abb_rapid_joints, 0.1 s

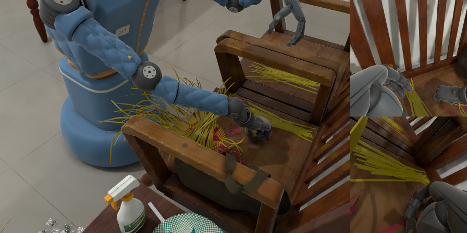R joints 84 -7 -76 31 64 -29 -22, 769 65 -2, 16 -2 -99, 58 81 8, 0, tips 17 41 106, 24 51 107, 6 45 63, -14 43 57. L joints 75 35 -15 99 62 -101 47, 691 252 320, -20 -52 -83, -96 -6 26, 60, tips 17 -9 124, 27 -85 125, 6 -85 125, -16 -85 121. Torso joints 26. Camera 991 -699 859, -45 55 -71, 78 63 0
T_ROB_R: MoveAbsJ [83.8,-7.3,-75.6,30.6,64.3,-29.1,-22.3], vmax, fine, tool0;
T_ROB_R: g_MoveTo 0.0;
T_ROB_R: Set_thumb [16.7,41.5,105.8];
T_ROB_R: Set_index [24.3,50.8,107.1];
T_ROB_R: Set_middle [5.6,45.4,63.2];
T_ROB_R: Set_ring [-13.6,43.0,56.8];
T_ROB_L: MoveAbsJ [75.4,35.3,-15.0,98.7,61.8,-101.1,46.7], vmax, fine, tool0;
T_ROB_L: g_MoveTo 59.9;
T_ROB_L: Set_thumb [16.9,-8.7,123.6];
T_ROB_L: Set_index [27.0,-85.0,124.9];
T_ROB_L: Set_middle [5.6,-85.2,124.6];
T_ROB_L: Set_ring [-16.0,-85.3,121.1];
Set_torso [26.2];

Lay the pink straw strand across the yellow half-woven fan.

T_ROB_R: MoveAbsJ [83.6,-7.0,-75.0,29.7,66.0,-29.0,-25.9], vmax, fine, tool0;
T_ROB_R: g_MoveTo 0.6;
T_ROB_R: Set_thumb [18.1,45.8,104.3];
T_ROB_R: Set_index [23.8,46.9,105.5];
T_ROB_R: Set_middle [5.6,45.4,63.1];
T_ROB_R: Set_ring [-13.4,43.1,56.7];
T_ROB_L: MoveAbsJ [75.5,35.3,-15.0,98.7,61.8,-101.1,46.7], vmax, fine, tool0;
T_ROB_L: g_MoveTo 59.7;
T_ROB_L: Set_thumb [17.1,-8.8,124.0];
T_ROB_L: Set_index [27.0,-85.2,124.9];
T_ROB_L: Set_middle [5.6,-85.1,124.7];
T_ROB_L: Set_ring [-16.3,-85.6,121.1];
